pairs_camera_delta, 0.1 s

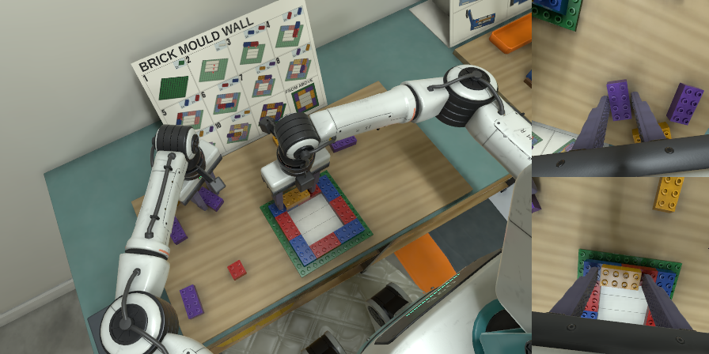R 67 41 825, 6 42 91, 87 -47 15, 73. L -139 49 866, 7 42 90, -55 77 -32, 37. Base. Camera 834, -6 -42 -90

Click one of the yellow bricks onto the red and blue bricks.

R: position x=+0 y=+0 z=+0 rotation rx=-0.1 ry=+0.1 rz=+0.0 | L: position x=+0 y=+0 z=+0 rotation rx=+0.1 ry=+0.0 rz=-0.1 grip=-37 | base forward=+0 left=+0 turn_left=+0.0
